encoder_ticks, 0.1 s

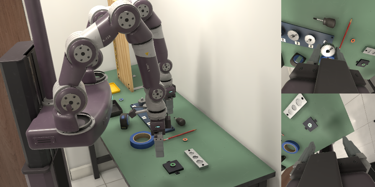R joints -15 23 26 122 0 9 15, 330 -114 177, 0 0 -100, 0 -100 0, 94. L joints 18 27 45 98 0 11 10, 363 287 111, 0 0 -100, 47 -88 0, 47. Torso joints 814. Base. Camera 374 -1259 933, -7 90 -43, 99 3 -10
1873,2305,2345,3440,2052,2151,2219,94,2251,2358,2555,3158,2054,2171,2159,47,814,0,0,2048

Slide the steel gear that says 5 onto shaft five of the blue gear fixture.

1873,2306,2345,3440,2049,2150,2221,94,2278,2371,2570,3157,2040,2146,2222,28,814,0,0,2048
